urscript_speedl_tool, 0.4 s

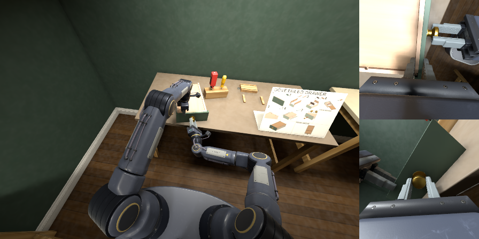R 92 734 578, -8 0 100, 63 77 5, 32. L 27 683 611, -1 100 0, 8 0 -100, 18. Base. Camera 1582, 0 78 63, 100 0 0

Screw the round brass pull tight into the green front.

speedl(in_tool([0.001, -0.001, -0.001, 0.00, 0.00, 2.09]), a=5) # right
rq_move(255) # right
speedl(in_tool([0.000, 0.000, 0.000, 0.00, 0.00, 0.00]), a=5) # left
rq_move(255) # left
set_base([0.000, 0.000, 0.000])
